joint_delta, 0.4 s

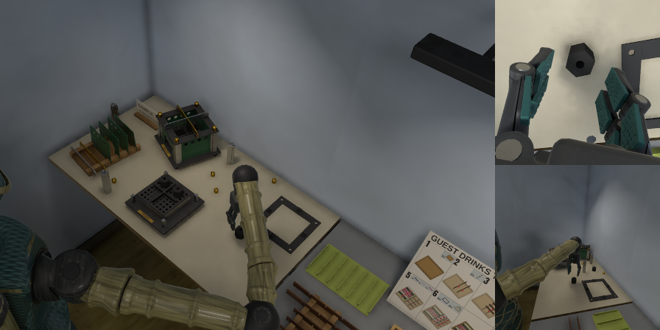R joints 108 106 79 115 -92 -98 -12, 444 -705 874, 0 0 -100, 36 -93 0, 60. Torso joints 536. Base. Camera -675 -596 2332, 69 -7 -72, -2 -100 8

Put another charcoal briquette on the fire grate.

R480507451488480569475500 B500500500
